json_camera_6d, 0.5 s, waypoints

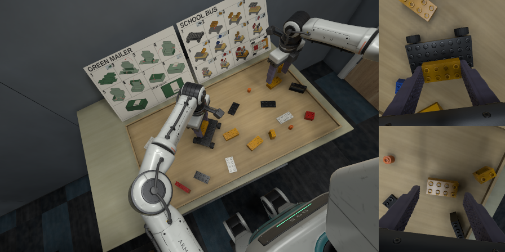R 389 -225 843, 17 39 90, 82 -57 9, 78. L 55 5 797, 17 39 90, -35 88 -32, 62. Base. Camera 811, -17 -39 -90
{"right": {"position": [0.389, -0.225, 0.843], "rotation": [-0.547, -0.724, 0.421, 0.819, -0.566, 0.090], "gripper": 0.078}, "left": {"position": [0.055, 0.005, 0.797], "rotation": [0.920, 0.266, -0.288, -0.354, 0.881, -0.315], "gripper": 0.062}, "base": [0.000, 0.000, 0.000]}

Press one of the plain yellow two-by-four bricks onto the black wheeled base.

{"right": {"position": [0.389, -0.225, 0.843], "rotation": [-0.546, -0.724, 0.421, 0.819, -0.566, 0.091], "gripper": 0.078}, "left": {"position": [0.056, 0.007, 0.805], "rotation": [0.920, 0.266, -0.288, -0.353, 0.881, -0.315], "gripper": 0.053}, "base": [0.000, 0.000, 0.000]}
